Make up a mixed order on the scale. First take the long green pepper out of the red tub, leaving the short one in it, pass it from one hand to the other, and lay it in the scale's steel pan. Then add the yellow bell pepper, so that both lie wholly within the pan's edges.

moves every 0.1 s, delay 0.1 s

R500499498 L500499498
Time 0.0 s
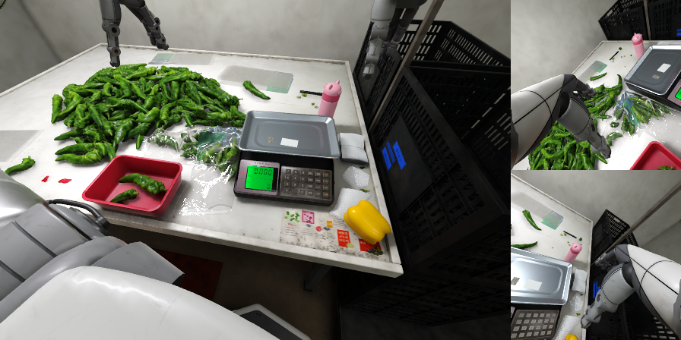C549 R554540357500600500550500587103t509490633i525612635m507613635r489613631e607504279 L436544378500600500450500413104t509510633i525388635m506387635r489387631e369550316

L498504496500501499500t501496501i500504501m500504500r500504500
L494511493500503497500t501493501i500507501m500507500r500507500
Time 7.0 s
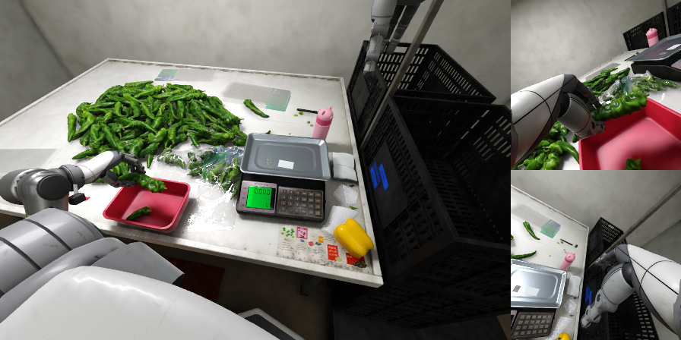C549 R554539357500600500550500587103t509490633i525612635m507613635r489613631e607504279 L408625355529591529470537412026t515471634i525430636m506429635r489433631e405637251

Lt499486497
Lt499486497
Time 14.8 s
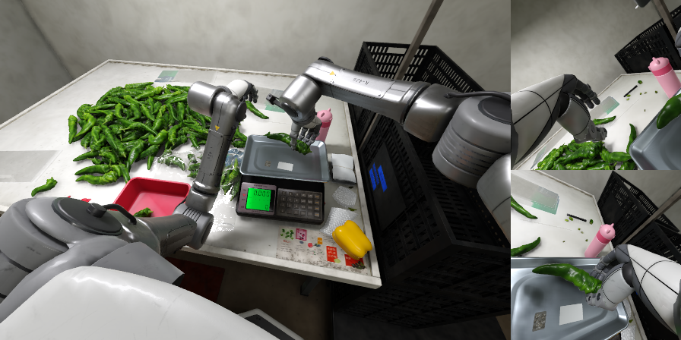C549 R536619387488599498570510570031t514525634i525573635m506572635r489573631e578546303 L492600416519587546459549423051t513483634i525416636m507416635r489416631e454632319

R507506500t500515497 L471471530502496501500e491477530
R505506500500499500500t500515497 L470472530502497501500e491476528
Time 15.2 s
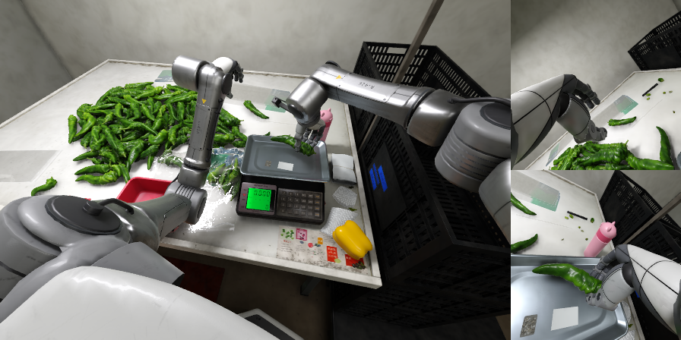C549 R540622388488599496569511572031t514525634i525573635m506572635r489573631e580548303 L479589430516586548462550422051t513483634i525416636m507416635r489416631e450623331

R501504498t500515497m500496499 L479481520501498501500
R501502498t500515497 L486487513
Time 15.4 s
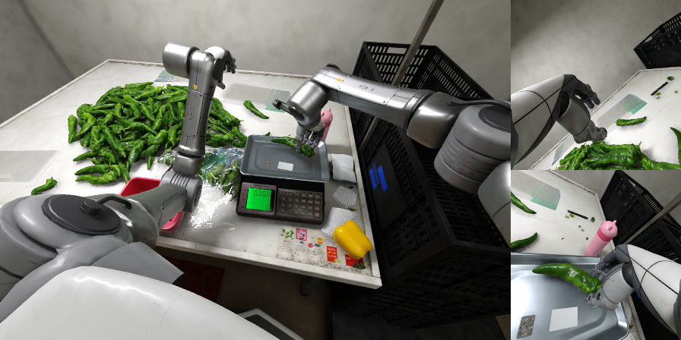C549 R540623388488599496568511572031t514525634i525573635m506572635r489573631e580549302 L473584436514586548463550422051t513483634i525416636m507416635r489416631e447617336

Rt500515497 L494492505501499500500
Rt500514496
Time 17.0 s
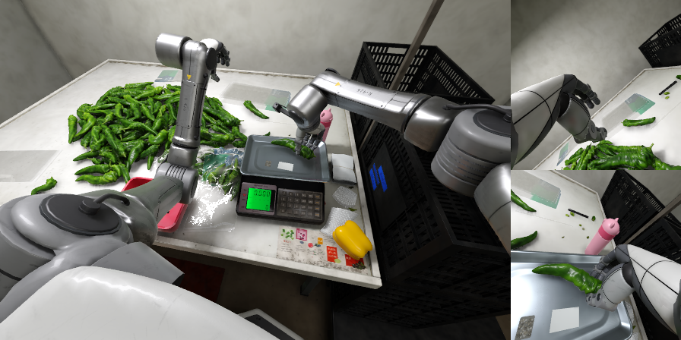C549 R540626388488599496568511573031t514525634i525573635m507572635r489573631e580551302 L469581440514586549464551422051t513483634i525416636m507416635r489416631e445614339

R500506498t499514497
Rt499514497 L500498498
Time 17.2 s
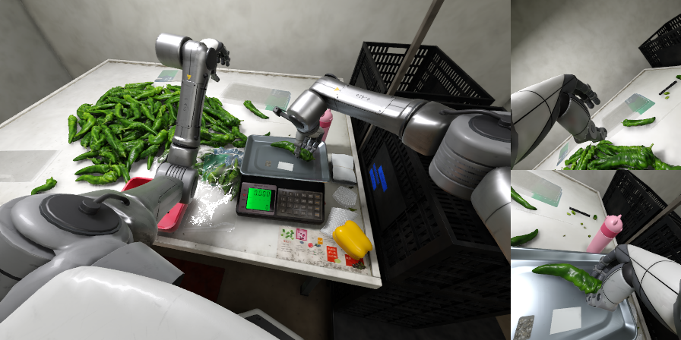C549 R540629388488599496568511573031t514525634i525573635m507572635r489573631e579553302 L469581440514586549464551422051t513483634i525416636m507416635r489416631e445614339

R501499499t499514497
Rt499514497 L500498498
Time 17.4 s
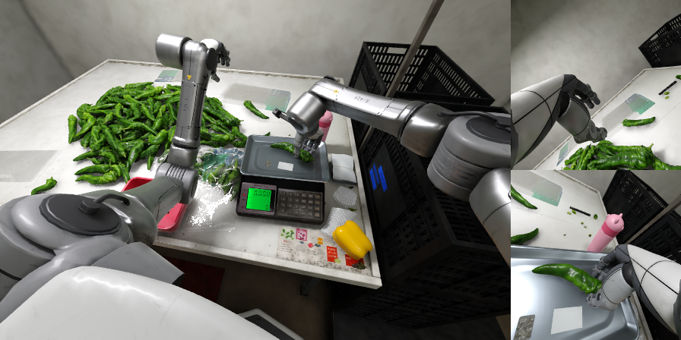C549 R540630388488599497568511573031t514525634i525573635m507572635r489573631e579553302 L469581440514586549464551422051t513483634i525416636m507416635r489416631e445614339

Rt499514497
R500499498t499514497
Rt499513498r500499500
R500500498t500506499i500497499m500498499
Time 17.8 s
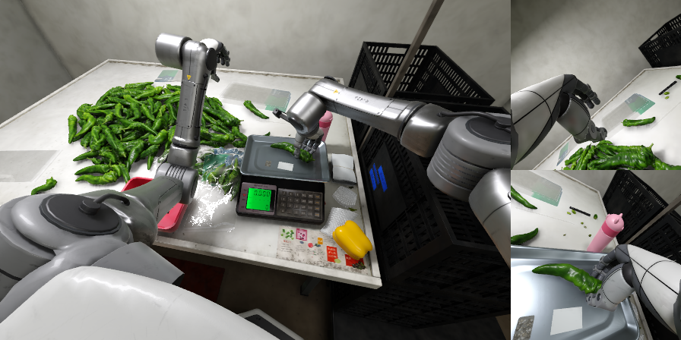C549 R540630388488599497568511573031t514525634i525573635m507572635r489573631e579553302 L469581440514586549464551422051t513483634i525416636m507416635r489416631e445614339

Rt500500499i500501500m500501500r500501500
Rt500500499
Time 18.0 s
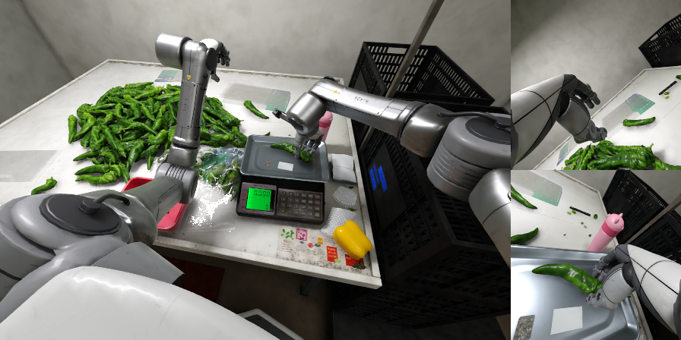C549 R540630388488599497568511573032t514525634i525573635m507572635r489573631e579553302 L469581440514586549464551422051t513483634i525416636m507416635r489416631e445614339

R501499499t500499500i500501500m500501500r500501500
Ri500501500m500501500r500501500
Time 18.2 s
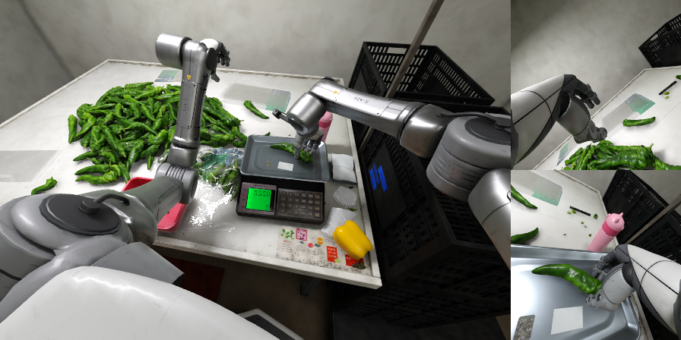C549 R540631388488599497568511573034t514524633i525574635m507574635r489574631e579553302 L469581440514586549464551422051t513483634i525416636m507416635r489416631e445614339

Rm500501500r500501500
R500492498t499496500i500505500m500505500r500505500
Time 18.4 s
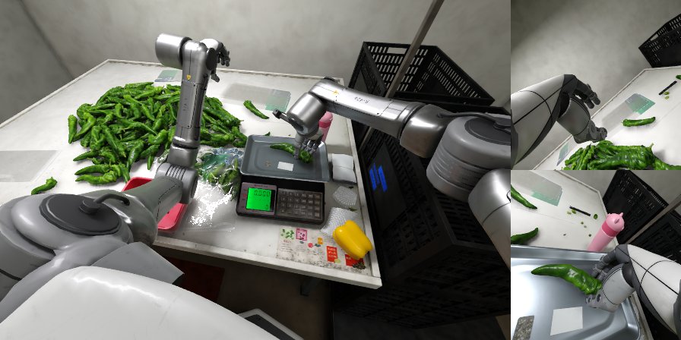C549 R540631388488599497568511573036t514523634i525575635m507574635r489575631e579553302 L469581440514586549464551422051t513483634i525416636m507416635r489416631e445614339

R501482498t500499500i500502500m500503500r500503500
R503468496t500497500i500504500m500505500r500505500e506486499
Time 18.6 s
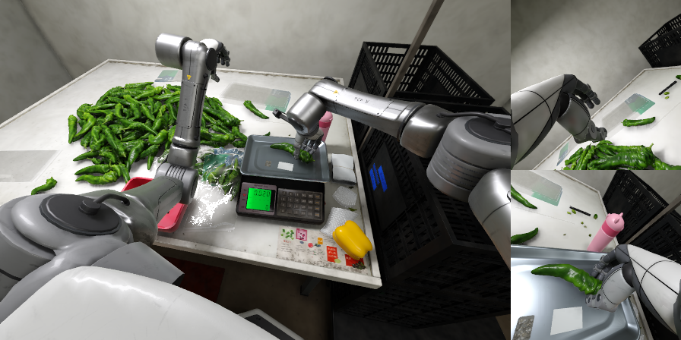C549 R540629388488599497568511573040t514521634i525578635m507577635r489578631e580551302 L469581440514586549464551422051t513483634i525416636m507416635r489416631e445614339

R505459493500501499500t499495500i500506500m500507500r500507500e509481498
R510463480500502498500t499492500i500509500m500509500r500509500
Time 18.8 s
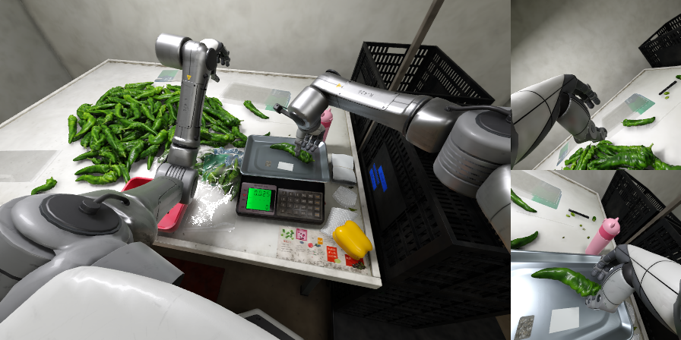C549 R540624387488599497568511573041t514521634i525578635m507578636r489579631e581550302 L469581440514586549464551422051t513483634i525416636m507416635r489416631e445614339

R514475464499504496500t498490500i500510500m500510500r500510500
R519486454498505495500t498489500i500511500m500510500r500510500
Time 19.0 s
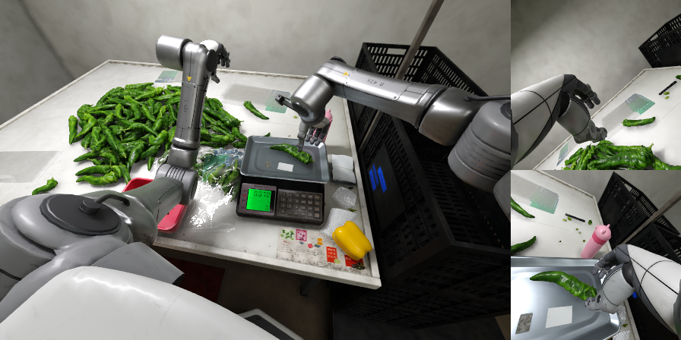C549 R543615383490599497569509571055t513515634i525586635m507586636r489586631e589543300 L469581440514586549464551422051t513483634i525416636m507416635r489416631e445615339

R520494450498506495500t498489500i500511500m500511500r500511500
R520499449498506495500t498489500i500511500m500511500r500511500
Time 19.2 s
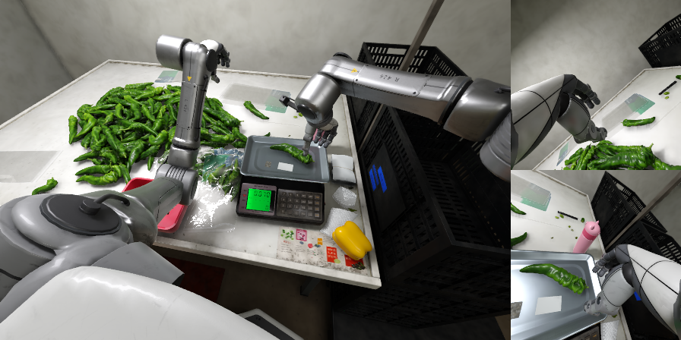C549 R546613375492600497572507569065t512509634i525591636m507591636r489592632e592541298 L469581440514586549464551422051t513483634i525416636m507416635r489416631e445615339

R519502449497506495500t498490500i500510500m500511500r500511500
R519504449497506495500t498490500i500510500m500510500r500510500
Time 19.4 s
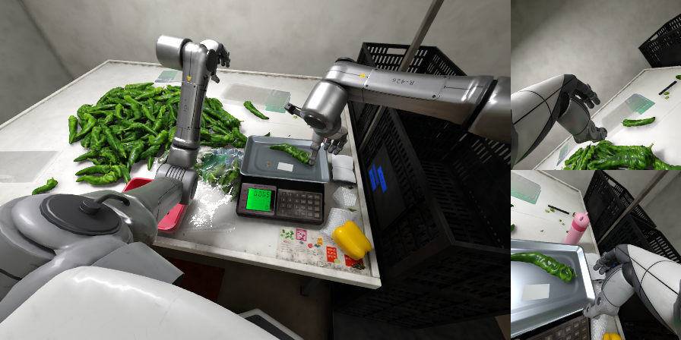C549 R550613365496600497575505566080t511502634i525599636m507599636r489599632e598538295 L469581440514586549464551422051t513483634i525416636m507416635r489416631e445615339

R520506449497506495500t499492499m500510500r500509500
R520508450498506495500i500504500r500507500
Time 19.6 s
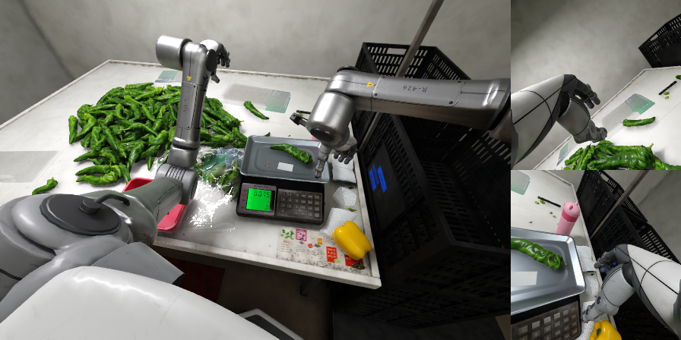C549 R555614352500600496579503562098t509493634i525608636m507607636r489608632e605535291 L469581440514586549464551422051t513483634i525416636m507416635r489416631e445615339

R520512451498506496500i500504499
R519518453498506496500t500499500
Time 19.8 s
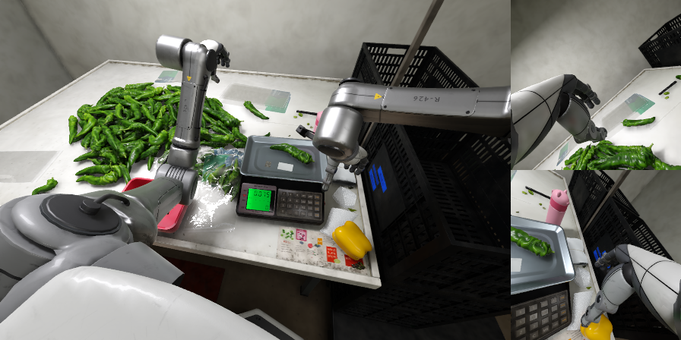C549 R558615345502600496581501559103t509491633i525610636m507611636r489612632e607535290 L469581440514586549464551422051t513483634i525416636m507416635r489416631e445615339

R519524455499506497500
R518529459500505498500
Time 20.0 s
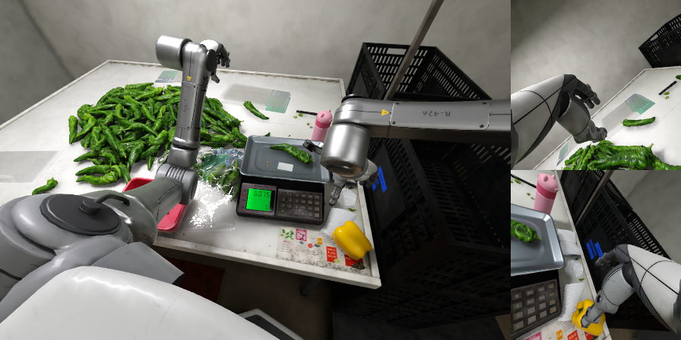C549 R562619335504600495583499556103t509490633i525612635m507612636r489613632e610536287 L469581440514586549464551422051t513483634i525416636m507416635r489416631e445615339

R517533463500504498500
R514528471500503498500
